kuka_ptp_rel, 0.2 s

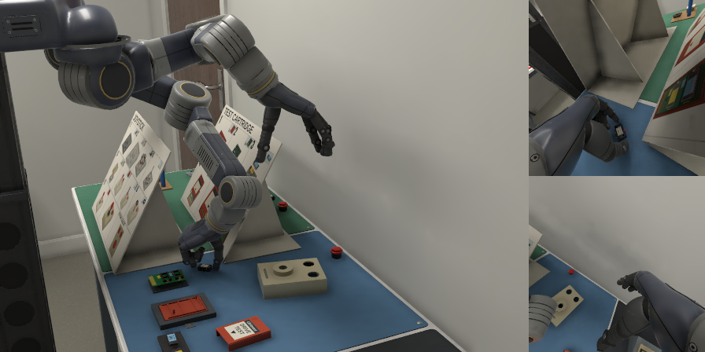R joints -28 96 77 124 -65 -101 -92, 392 -333 321, 0 0 -100, 100 0 0, 96, tips 15 -12 123, 21 106 124, 4 106 125, -13 107 122, -28 104 102. L joints -39 63 -96 37 95 -100 -135, 274 -105 16, 13 17 -98, 79 -61 0, 23, tips 15 -20 124, 15 -73 125, 7 -44 74, -10 -40 66, -21 -39 60. Torso joints 651. Base. Camera -39 -1336 666, 33 88 -34, 93 -36 -4

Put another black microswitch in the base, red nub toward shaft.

L: GRIP(20.4)
L: SET_thumb({thumb_x -0.1, thumb_y -3.5, thumb_z 0.0})
L: SET_index({index_x 0.1, index_y 3.7, index_z 0.0})
